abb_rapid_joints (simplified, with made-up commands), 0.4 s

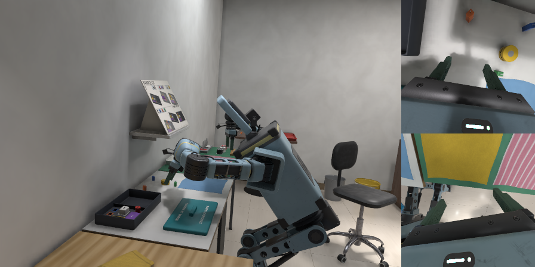R joints 146 83 -72 130 -63 115 -149, 343 -375 924, 0 1 -100, 38 -92 -1, 110. L joints 135 44 -88 114 75 -87 73, 569 188 828, 40 3 -92, 4 -100 -1, 74. Torso joints 225. Base. Camera 43 1698 1352, 23 -96 -16, -97 -25 6
T_ROB_R: MoveAbsJ [145.8,83.3,-72.4,130.0,-63.4,114.5,-149.4], v10, fine, tool0;
T_ROB_R: g_MoveTo 110.0;
T_ROB_L: MoveAbsJ [135.0,43.8,-88.5,113.9,74.6,-87.3,72.6], v10, fine, tool0;
T_ROB_L: g_MoveTo 74.0;
Set_torso [224.6];
Set_base [0.0,0.0,0.0];

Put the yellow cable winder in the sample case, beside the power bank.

T_ROB_L: MoveAbsJ [133.0,27.7,-89.9,101.6,67.8,-85.5,77.2], v300, fine, tool0;
